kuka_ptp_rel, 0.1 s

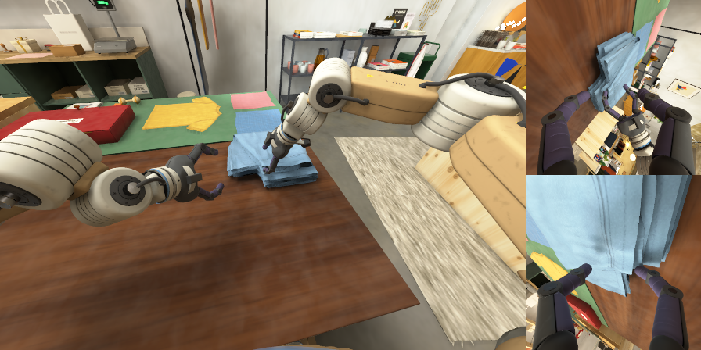R joints 103 21 -90 85 -66 -12 -23, 566 -108 890, 49 26 -83, -87 15 -47, 65, tips 0 -41 146, 0 41 147. L joints 85 24 -66 128 -82 -49 -15, 467 40 947, 72 -47 -51, 59 2 81, 71, tips 0 44 146, 0 -44 147. Torso joints 376. Base. Camera 117 -15 1249, 71 -13 -69, -18 -98 0

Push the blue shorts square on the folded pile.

R: PTP_REL {A1 0.13, A2 0.70, A3 0.35, A4 1.83, A5 -0.34, A6 -0.50, A7 1.08}
R: GRIP(65.1)
R: SET_thumb({thumb_x 0.0, thumb_y -0.9, thumb_z 0.0})
L: PTP_REL {A1 1.24, A2 0.34, A3 -0.69, A4 0.44, A5 -0.07, A6 1.08, A7 1.30}
L: GRIP(77.7)
L: SET_index({index_x 0.0, index_y -0.9, index_z 0.0})
